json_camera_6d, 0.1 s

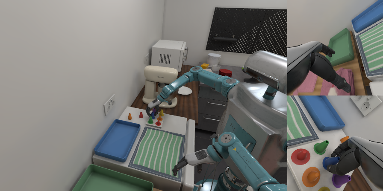R 69 148 1179, -2 86 51, -99 5 -11, 24, tips 15 27 124, 21 67 126, 4 65 125. L 192 332 671, -19 85 49, 97 10 20, 96, tips 15 12 123, 21 -106 124, 4 -106 125. Base. Camera 776, 2 -86 -51
{"right": {"position": [0.069, 0.148, 1.179], "rotation": [0.122, 0.512, -0.850, -0.992, 0.049, -0.113], "gripper": 0.024, "thumb": [0.015, 0.027, 0.124], "index": [0.021, 0.067, 0.126], "middle": [0.004, 0.065, 0.125]}, "left": {"position": [0.192, 0.332, 0.671], "rotation": [-0.123, -0.512, 0.850, 0.974, 0.100, 0.202], "gripper": 0.096, "thumb": [0.015, 0.012, 0.123], "index": [0.021, -0.106, 0.124], "middle": [0.004, -0.106, 0.125]}, "base": [0.000, 0.000, 0.000]}

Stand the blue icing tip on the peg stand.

{"right": {"position": [0.069, 0.131, 1.169], "rotation": [0.122, 0.512, -0.850, -0.992, 0.048, -0.114], "gripper": 0.029, "thumb": [0.015, 0.024, 0.124], "index": [0.021, 0.069, 0.126], "middle": [0.004, 0.067, 0.125]}, "left": {"position": [0.192, 0.332, 0.671], "rotation": [-0.123, -0.512, 0.850, 0.974, 0.100, 0.202], "gripper": 0.096, "thumb": [0.015, 0.012, 0.123], "index": [0.021, -0.106, 0.124], "middle": [0.004, -0.106, 0.125]}, "base": [0.000, 0.000, 0.000]}
